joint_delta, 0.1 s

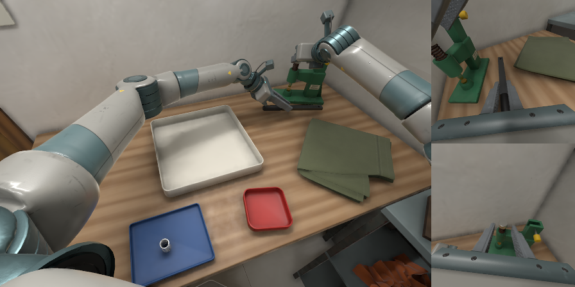R joints 82 11 -72 65 -139 53 40, 942 15 196, 80 28 -53, 33 -94 0, 47. L joints 76 24 -81 62 -69 41 -45, 846 15 47, 35 -73 -59, -91 -42 -2, 21. Torso joints 612. Base. Head 22 47. Camera 132 30 537, 63 26 -74, 38 -93 0

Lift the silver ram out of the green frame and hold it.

R500501500502499500501500 L493493506486507502492479 B500500500
